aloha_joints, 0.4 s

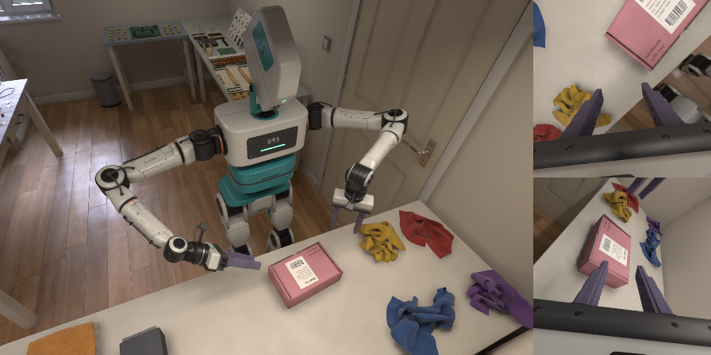R joints 86 83 -107 111 154 -39 -131, 437 -208 186, 29 85 -45, 80 4 60, 50. L joints 107 38 -105 105 -80 81 23, 449 155 193, 3 0 -100, -67 -74 -2, 70. Torso joints 392. Base. Camera 895 -398 1054, -65 32 -69, 43 90 2
[1.872, 0.660, -1.837, 1.837, -1.388, 1.422, 0.398, 0.55, 1.500, 1.445, -1.875, 1.929, 2.679, -0.678, -2.285, 0.39, 0.392, 0.000, 0.000, 0.000]

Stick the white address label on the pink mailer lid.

[1.872, 0.655, -1.838, 1.834, -1.388, 1.424, 0.400, 0.55, 1.500, 1.445, -1.875, 1.934, 2.677, -0.674, -2.285, 0.39, 0.392, 0.000, 0.000, 0.000]
